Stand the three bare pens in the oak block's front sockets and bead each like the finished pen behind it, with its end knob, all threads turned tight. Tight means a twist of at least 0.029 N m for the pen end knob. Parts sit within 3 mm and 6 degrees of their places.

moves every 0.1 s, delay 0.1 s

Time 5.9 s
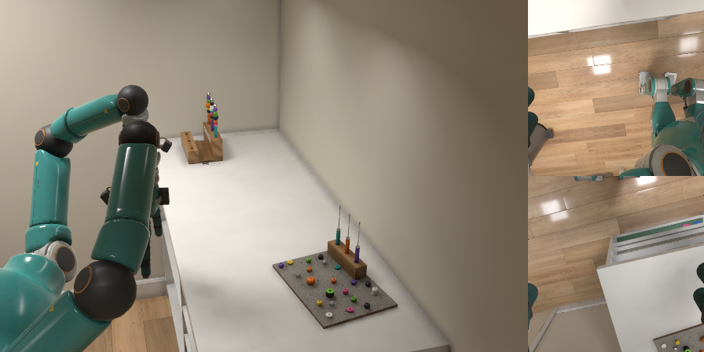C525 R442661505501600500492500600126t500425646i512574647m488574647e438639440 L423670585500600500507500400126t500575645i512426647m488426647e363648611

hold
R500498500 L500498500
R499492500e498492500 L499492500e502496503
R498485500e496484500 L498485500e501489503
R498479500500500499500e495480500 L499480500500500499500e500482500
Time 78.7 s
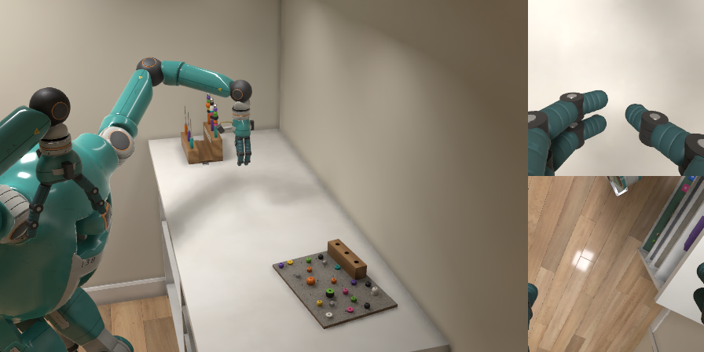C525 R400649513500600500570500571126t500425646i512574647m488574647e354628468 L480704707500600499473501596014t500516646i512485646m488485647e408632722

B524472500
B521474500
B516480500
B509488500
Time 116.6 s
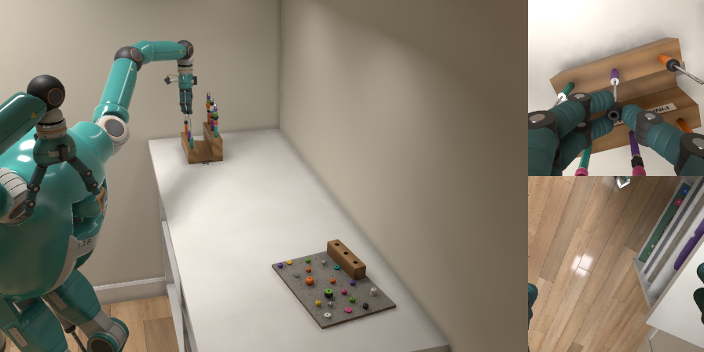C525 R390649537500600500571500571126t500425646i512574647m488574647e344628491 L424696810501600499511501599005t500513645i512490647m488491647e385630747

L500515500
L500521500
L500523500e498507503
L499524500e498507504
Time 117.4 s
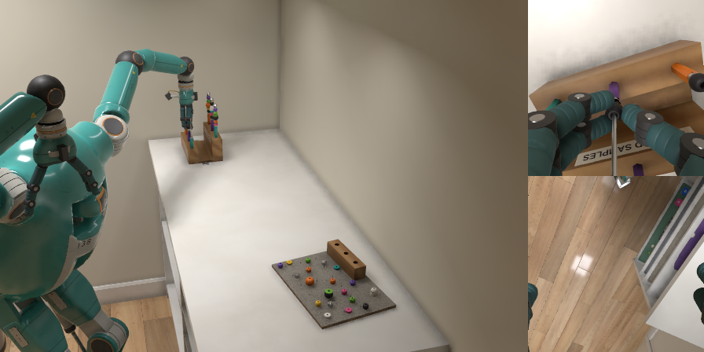C525 R390649537500600500571500571126t500425646i512574647m488574647e344628491 L424712810501600499511501599005t500513645i512490647m488491647e385634749

hold
hold
hold
Lt500498499i500503499m500502499
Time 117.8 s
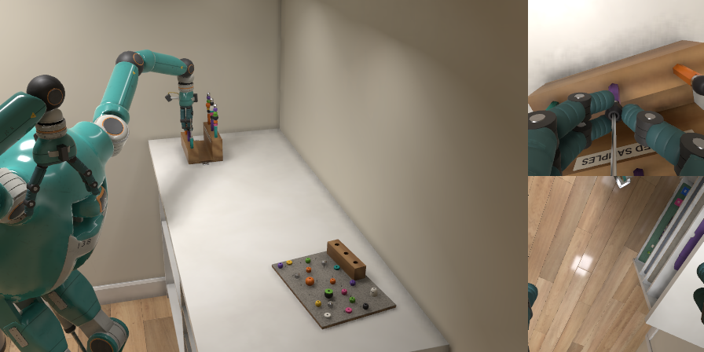C525 R390649537500600500571500571126t500425646i512574647m488574647e344628491 L424713810501600499511501599005t500513645i512490647m488491647e386634749

Lt500499500i500501500m500501500
Lt500501500i500498500m500498500
Lt500502500i500497500m500497500
Lt500504500i500495500m500496500
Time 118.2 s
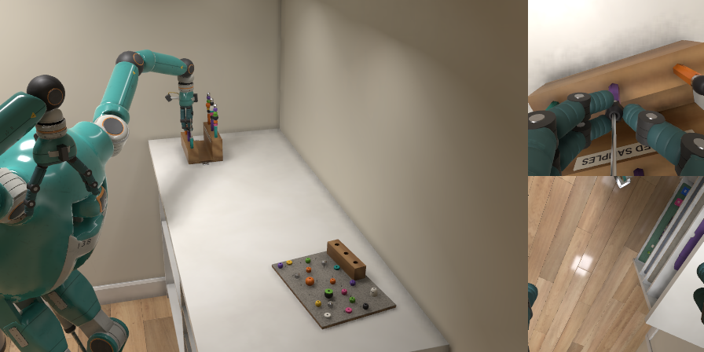C525 R390649537500600500571500571126t500425646i512574647m488574647e344628491 L424713810501600499511501599007t500514646i512489647m488490647e386634749

Lt500505500i500494500m500493500
Lt500503500m500495500
Lt500501500
Lt500499500
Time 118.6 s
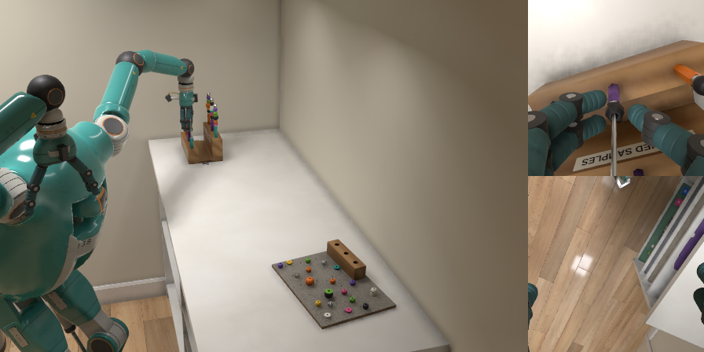C525 R390649537500600500571500571126t500425646i512574647m488574647e344628491 L424713810501600499511501599018t500519646i512483647m488484647e386634749

hold
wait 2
L500495500
L500486500
L499476500501500501500
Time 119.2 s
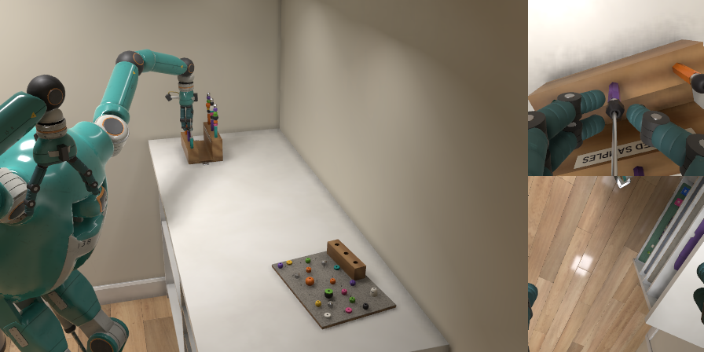C525 R390649537500600500571500571126t500425646i512574647m488574647e344628491 L424712810501600499511501599017t500518646i512483647m488483647e386634749

L499467500
L500463499
L500463499
L500469500
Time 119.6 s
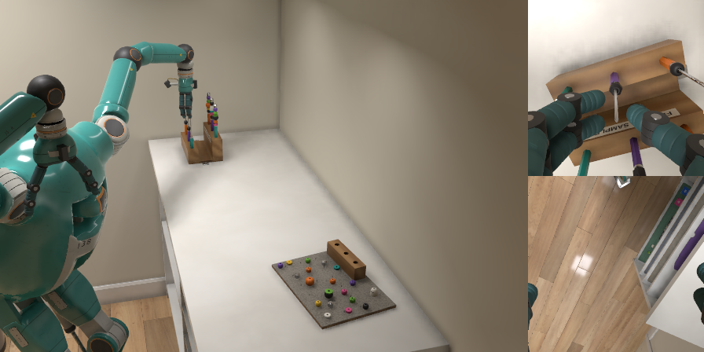C525 R390649537500600500571500571126t500425646i512574647m488574647e344628491 L424697809500600500511500599017t500518646i512483647m488483647e385630747

L500478500
L500488500
L500495500
hold
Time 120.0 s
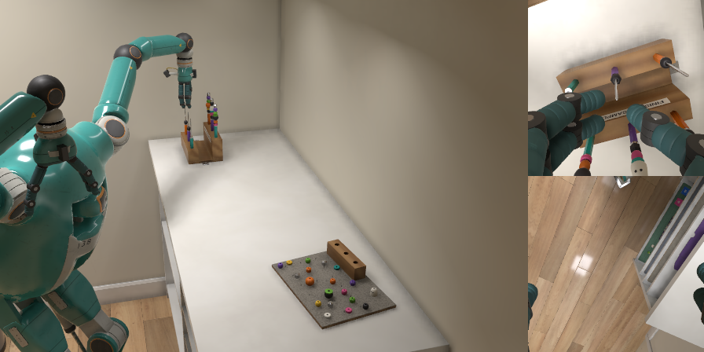C525 R390649537500600500571500571126t500425646i512574647m488574647e344628491 L424689810500600500511500599017t500518646i512483647m488483647e385628746

hold
Lt500501500
Lt500509503i500492503m500492503
Lt500526505i500474505m500473505
Lt500543503i500457503m500457503
Lt500547497i500456498m500456498
